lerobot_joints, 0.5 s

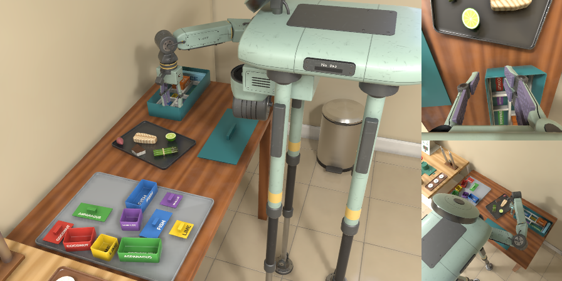R joints 85 104 -78 126 -72 91 -42, 581 -125 101, 1 -1 -100, 100 -9 1, 50. Torso joints 564. Base. Camera -110 1132 961, 32 -74 -60, -93 -36 -5
{"j1.pos": 84.6, "j2.pos": 104.1, "j3.pos": -78.0, "j4.pos": 125.7, "j5.pos": -72.2, "j6.pos": 91.3, "j7.pos": -42.1, "grip.pos": 42, "t1.pos": 564.5, "forward.pos": 0.0, "left.pos": 0.0, "turn_left.pos": 0.0}

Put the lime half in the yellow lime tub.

{"j1.pos": 75.0, "j2.pos": 106.7, "j3.pos": -79.2, "j4.pos": 136.2, "j5.pos": -70.6, "j6.pos": 85.6, "j7.pos": -21.0, "grip.pos": 42, "t1.pos": 564.4, "forward.pos": -0.1, "left.pos": 0.1, "turn_left.pos": 0.0}
